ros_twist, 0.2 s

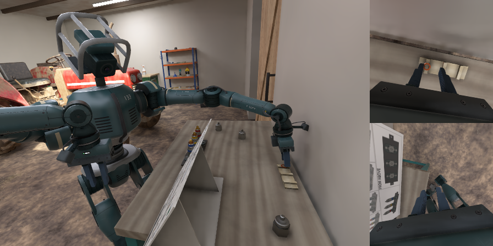R 323 -177 172, 0 0 -100, -57 -82 0, 25. L 644 434 51, 15 9 -99, 49 -87 0, 38. Base. Camera 827 -284 495, -68 64 -35, 70 70 -9

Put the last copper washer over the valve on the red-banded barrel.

right_twist: {linear: {x: 0.000, y: 0.000, z: 0.000}, angular: {x: 0.00, y: 0.00, z: 0.00}}
right_gripper: {position: 0.025}
left_twist: {linear: {x: -0.010, y: 0.017, z: -0.031}, angular: {x: 0.00, y: 0.00, z: 0.00}}
left_gripper: {position: 0.038}
cmd_vel: {linear: {x: 0.000, y: 0.000}, angular: {z: 0.00}}
